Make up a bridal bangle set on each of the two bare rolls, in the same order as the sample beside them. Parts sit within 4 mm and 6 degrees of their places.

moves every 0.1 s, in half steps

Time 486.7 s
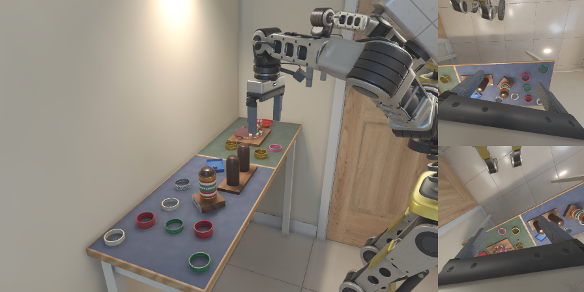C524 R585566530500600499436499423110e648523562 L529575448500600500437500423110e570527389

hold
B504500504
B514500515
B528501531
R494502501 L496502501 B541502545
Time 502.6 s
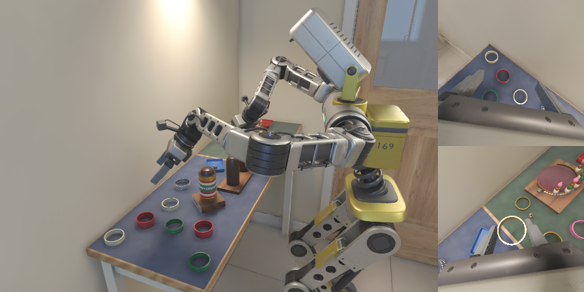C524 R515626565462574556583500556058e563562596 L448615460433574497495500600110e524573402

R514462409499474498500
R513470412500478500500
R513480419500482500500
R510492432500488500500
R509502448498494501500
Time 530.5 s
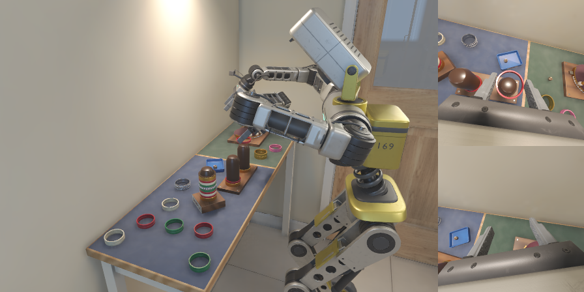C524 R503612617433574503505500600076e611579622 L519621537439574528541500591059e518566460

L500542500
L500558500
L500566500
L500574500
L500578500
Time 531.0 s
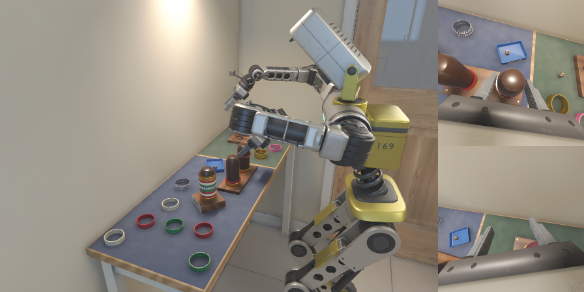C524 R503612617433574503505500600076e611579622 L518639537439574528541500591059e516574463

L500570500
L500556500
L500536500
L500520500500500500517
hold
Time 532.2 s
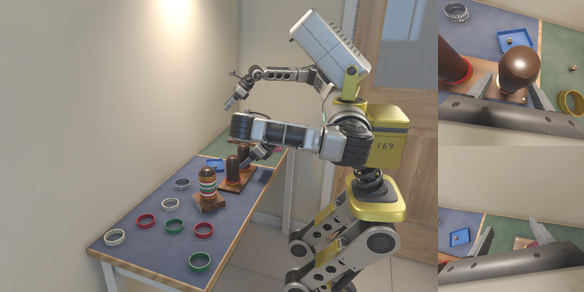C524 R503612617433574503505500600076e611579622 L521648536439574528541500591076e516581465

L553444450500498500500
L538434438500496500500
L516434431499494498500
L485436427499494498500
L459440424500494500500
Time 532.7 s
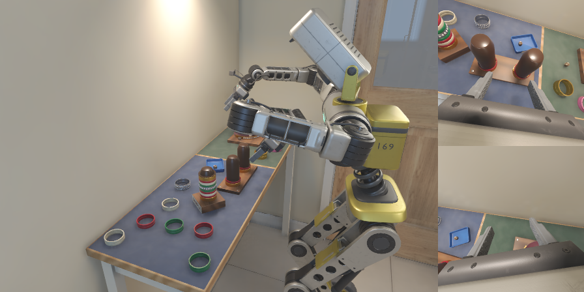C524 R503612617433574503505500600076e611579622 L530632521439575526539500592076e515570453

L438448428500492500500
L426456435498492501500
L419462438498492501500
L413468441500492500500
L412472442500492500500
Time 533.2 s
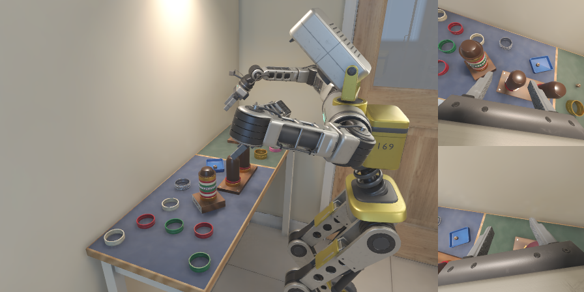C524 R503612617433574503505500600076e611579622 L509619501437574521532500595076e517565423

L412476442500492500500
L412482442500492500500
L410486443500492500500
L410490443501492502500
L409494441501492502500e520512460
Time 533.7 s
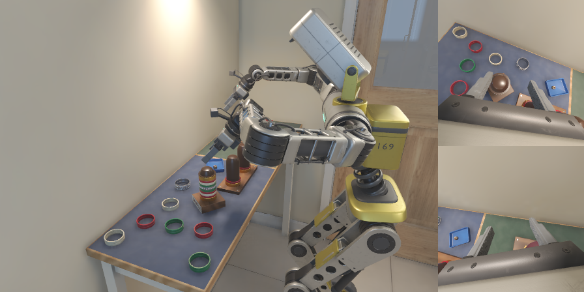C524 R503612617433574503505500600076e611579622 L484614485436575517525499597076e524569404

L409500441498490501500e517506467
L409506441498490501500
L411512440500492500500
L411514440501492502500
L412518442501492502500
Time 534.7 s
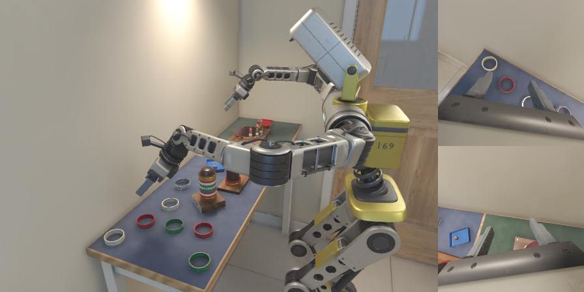C524 R503612617433574503505500600076e611579622 L438623454434575508511500599076e525578399

L422550448500496500500
L425556451501496502500
L435564457
L446564465
L462558474498500501500
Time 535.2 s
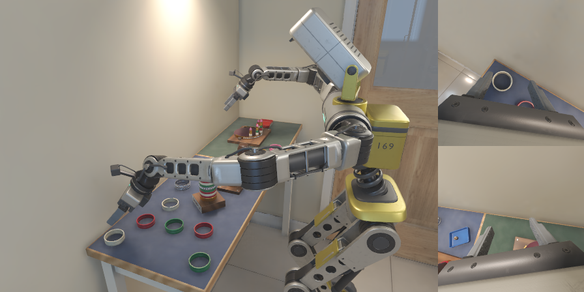C524 R503612617433574503505500600076e611579622 L417640439434574505508499600076e519587408

L476550483
L485536492
L491524496
hold
hold
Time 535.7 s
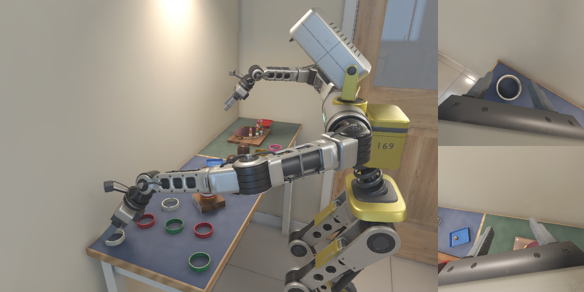C524 R503612617433574503505500600076e611579622 L413649436433574505508500600076e517592413

hold
hold
hold
L503518501
L505534502
L505532502
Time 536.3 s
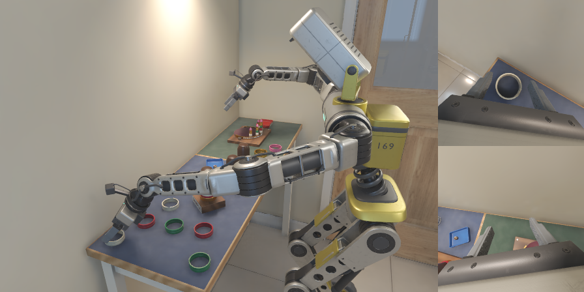C524 R503612617433574503505500600076e611579622 L414652437433574505508500600076e517594413

L502518499
L500508500
hold
hold
L500500500500500500480
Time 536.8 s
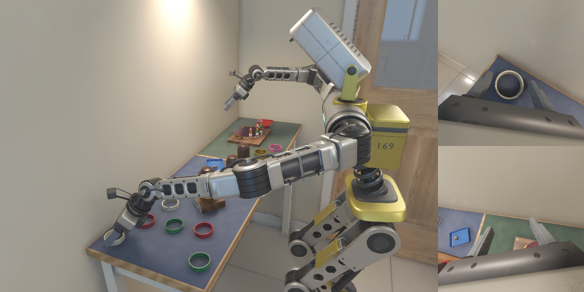C524 R503612617433574503505500600076e611579622 L414655437433574505508500600076e517595414

hold
hold
hold
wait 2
L505482502
L514460509
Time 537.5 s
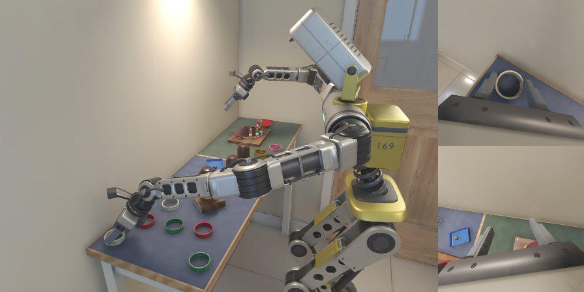C524 R503612617433574503505500600076e611579622 L414655437433574505508500600058e517594413

L530436523e513452464
L546424537e516446460
L560424546e520450460
L568430553e519456468
L575440558
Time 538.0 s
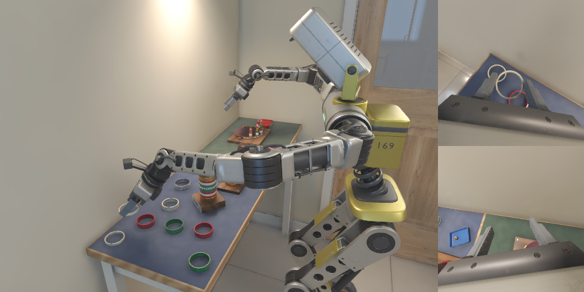C524 R503612617433574503505500600076e611579622 L427635447433574505508500600058e522582403

L577446562
L578452564
L580456564
L583460565
L583462565
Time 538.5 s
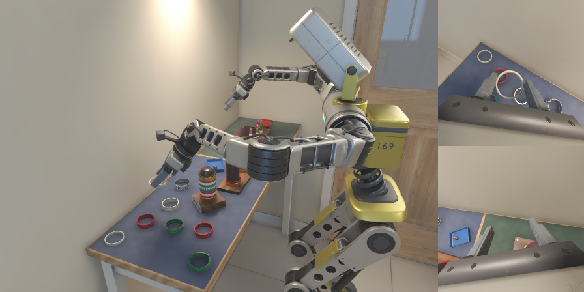C524 R503612617433574503505500600076e611579622 L449622464433574505507500600058e524575401

L584468567e494472519
L585474569e490470528
L588478570
L588484570
L587490568
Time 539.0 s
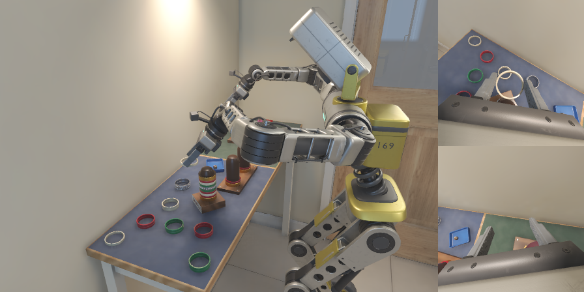C524 R503612617433574503505500600076e611579622 L472615482433574505507500600058e521569409

L587496568
L588500570
L587506568e483480576
L580512564e487482581
L573516559
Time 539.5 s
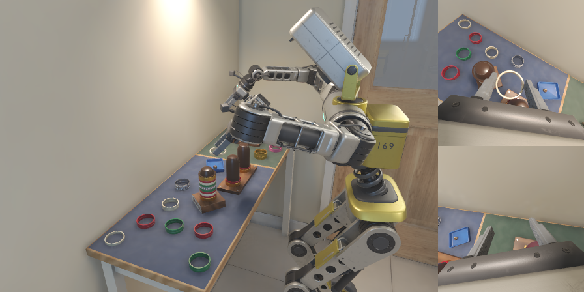C524 R503613617433574503505500600076e611579622 L493615499433574505508500600058e517564428

L560520548
L545524535501500497500
L529520521
L515514512
L507508505
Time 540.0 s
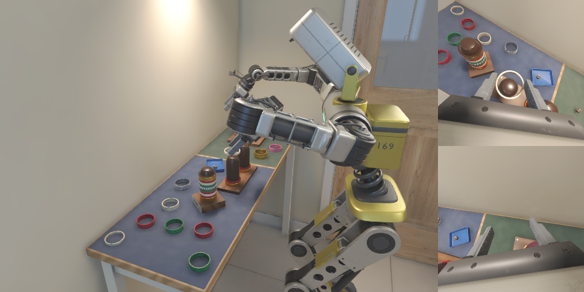C524 R503612617433574503505500600076e611579622 L506620509433574505507500600058e515565441

hold
hold
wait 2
L500520500
L500540500
L500556500
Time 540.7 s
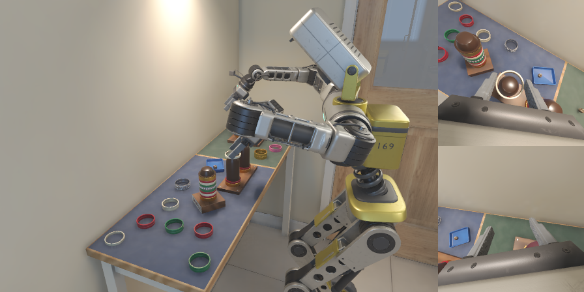C524 R503612617433574503505500600076e611579622 L506625509434575505507500600058e515567442

L500564500
L500568500
L500568500
L502562499
L500552500
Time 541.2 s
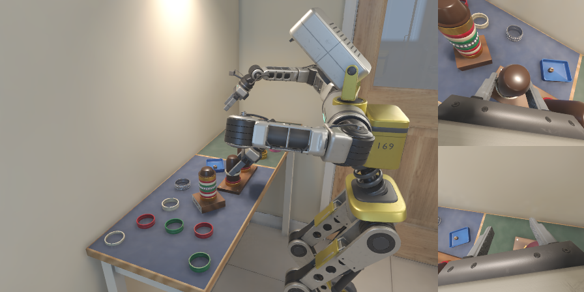C524 R503612617433574503505500600076e611579622 L506641509434575505507500600058e513577446

L500534500
L500518500500500500518
L500506500
L500502500
hold
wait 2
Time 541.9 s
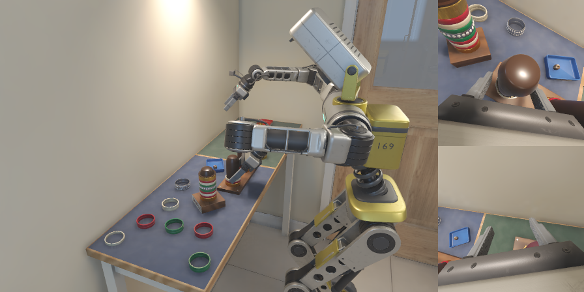C524 R503612617433574503505500600076e611579622 L506648509433574505507500600076e512581446

L513486503
L524466503
L535438502
L534416496
L520404485e510438479
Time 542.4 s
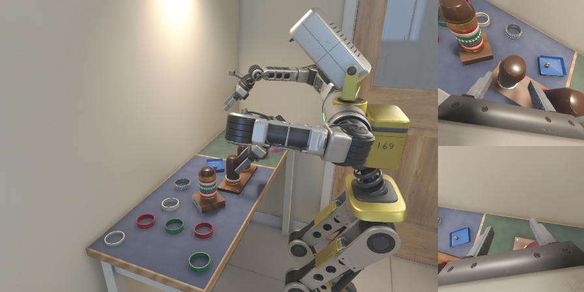C524 R503612617433574503505500600076e611579622 L513635509433574505508500600076e513574447

L500402473
L481412467
L464430460
L443452451
L426470444
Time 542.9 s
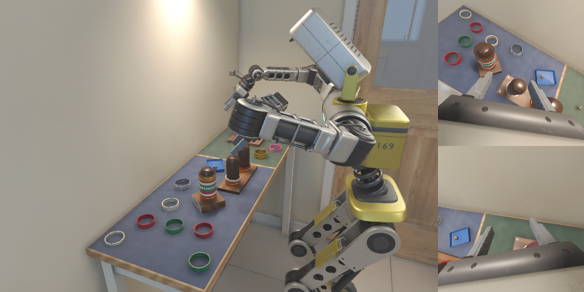C524 R503612617433574503505500600076e611579622 L506614500434575505508500600076e516563430

L415488440
L411502440
L410512438
L411520440
L412524442
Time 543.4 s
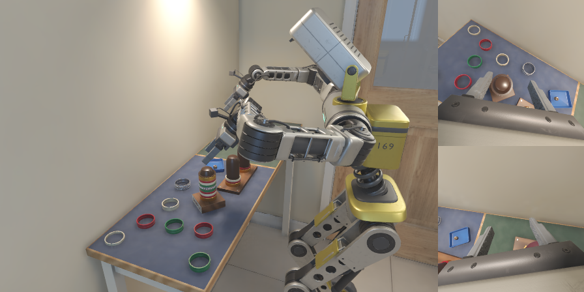C524 R503612617433574503505500600076e611579622 L482615483434575505507500600076e521569408

L413528444
L412530446e514520466
L414534446e511518474
L414534446e507520483
L414536446e503522489
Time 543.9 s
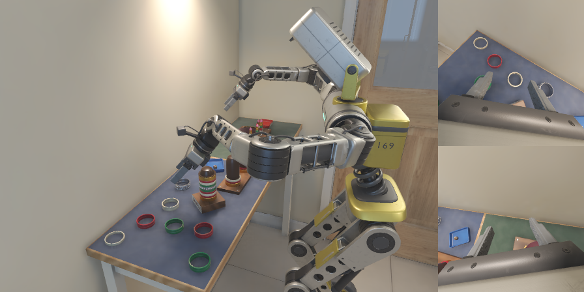C524 R503612617433574503505500600076e611579622 L461623469434575505507500600076e525576400

L414536447e500520496
L416538446
L416540446
L417542448501500502500
L419544447
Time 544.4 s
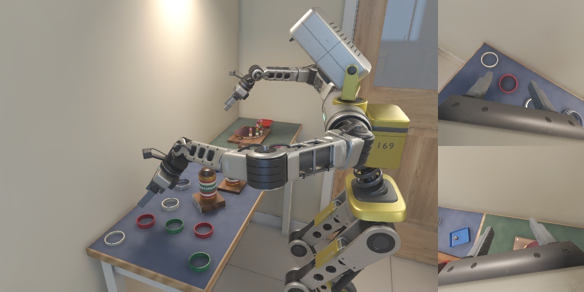C524 R503612617433574503505500600076e611579622 L435635453434575505507500600076e523582401

L422546448
L428546452
L438546458
L451542467
L464536474
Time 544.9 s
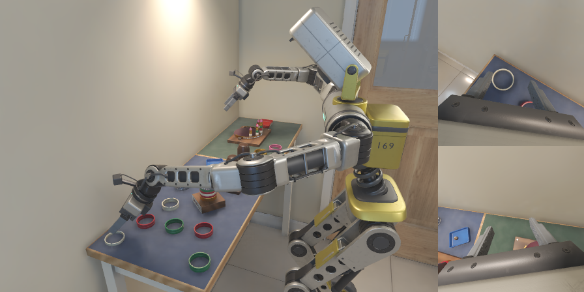C524 R503612617433574503505500600076e611579622 L417647439434575505507500600076e519590409

L477524485
L488516490
L494508496
hold
hold
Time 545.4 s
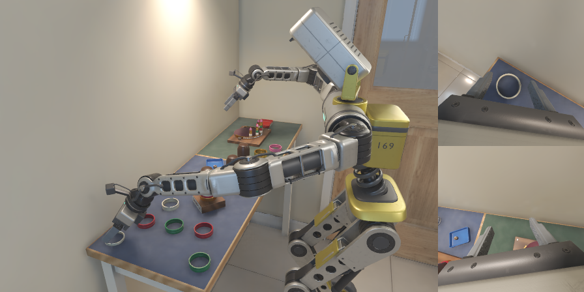C524 R503612617433574503505500600076e611579622 L414651437433574505508500600076e517593413

L501498502
hold
hold
hold
L500518500
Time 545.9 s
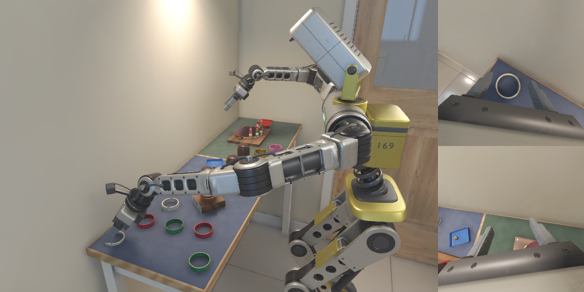C524 R503612617433574503505500600076e611579622 L414651437433574505508500600076e518593413

L500532500
L500532500
L500518500
L500508500
hold
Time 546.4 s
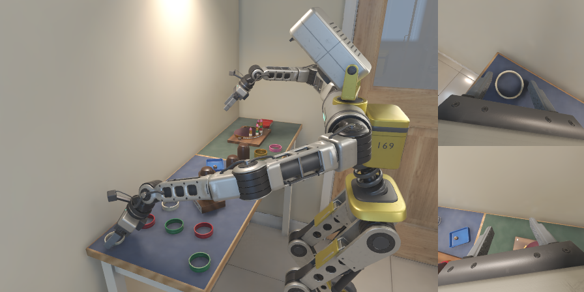C524 R503612617433574503505500600076e611579622 L414657437433574505507500600076e517596414

hold
L500500500500500500480
hold
hold
hold
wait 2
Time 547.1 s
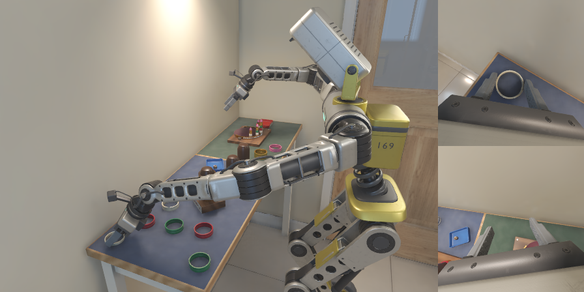C524 R503612617433574503505500600076e611579622 L414657437433574505507500600058e517596414

L506484508
L515468520e504472482
L532452540e507456474
L548448563500502500500
L559450575500504500500
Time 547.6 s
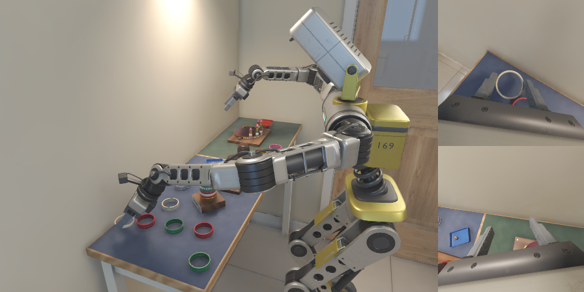C524 R503612617433574503505500600076e611579622 L422646447433574506508500600058e519589409

L561456579
L563458578499504498500
L565458579499504498500
L566458576500504500500e500470504
L566458576500506500500
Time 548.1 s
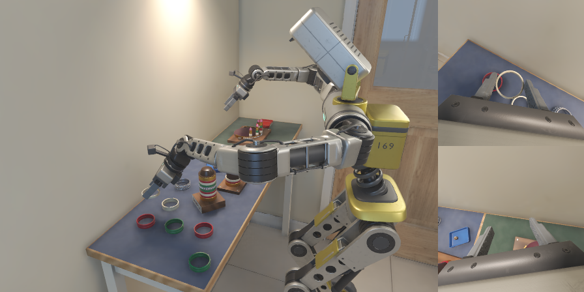C524 R503613617433574503505500600076e611579622 L440635468433574508512500599058e520581408

L570460574502506499500
L570460574502506499500
L573462573499506498500
L575466572499506498500
L577472571500506500500
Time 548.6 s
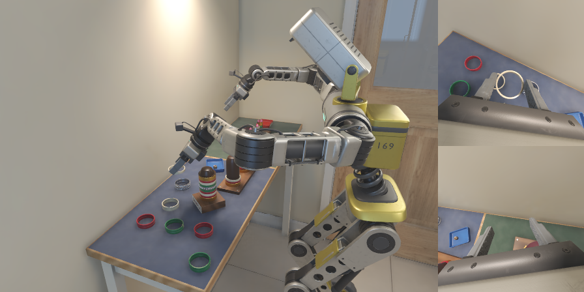C524 R503612617433574503505500600076e611579622 L458625486434574511517500599058e518575413

L579474570500504500500e490474541
L581476571500504500500
L581482571499506498500
L583486570499506498500
L585488569500504500500
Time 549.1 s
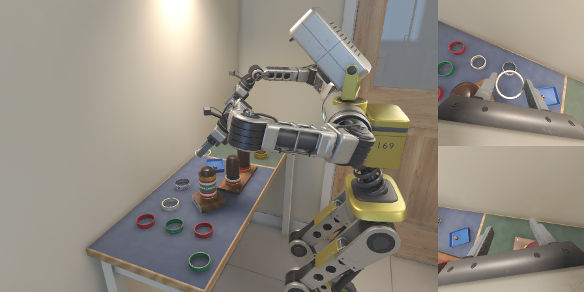C524 R503612617433574503505500600076e611579622 L482619507435574514522500598058e515570426

L584488567500504500500
L584490567502504499500
L587494568500504500500e504482581
L587496568e509482588
L580502564e512488584
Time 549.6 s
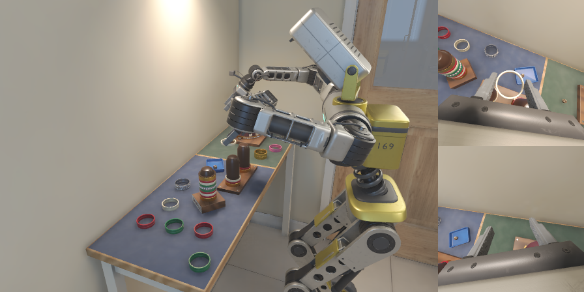C524 R503612617433574503505500600076e611579622 L505617526435574516525500597058e515565448

L570506558
L559510549
L546514537502502499500
L530514523
L516512514
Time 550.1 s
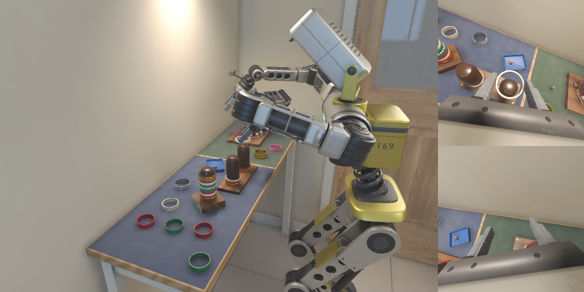C524 R503612617433574503505500600076e611579622 L518620536435574517525500597058e519566464

hold
hold
L500500500
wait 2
L500520500
L500540500
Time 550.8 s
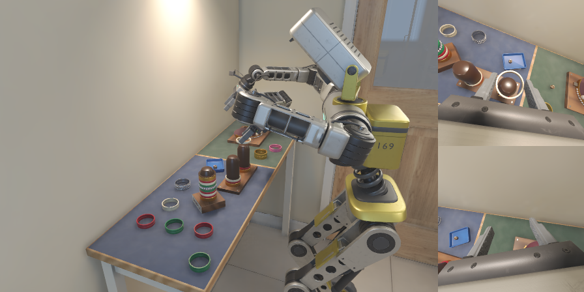C524 R503612617433574503505500600076e611579622 L518622536435574517525499597058e519567465

L500556500
L500562500
L500568500
L500570500
L500564500
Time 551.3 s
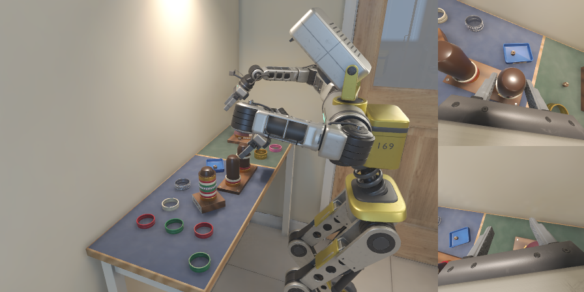C524 R503612617433574503505500600076e611579622 L518639536435574517525500597058e518576468

L500552500
L502534499
L502518499499500498518
L500506500
hold
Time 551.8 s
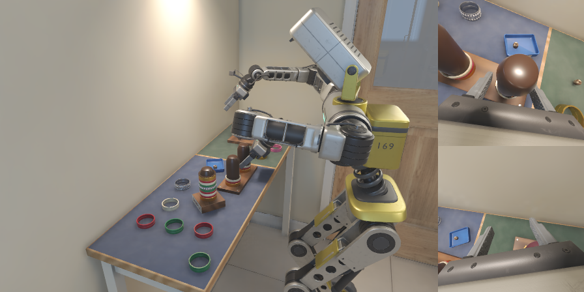C524 R503612617433574503505500600076e611579622 L518648536436575517525500597076e518581470

hold
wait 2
L512484496
L523466493
L537440488
L540418482
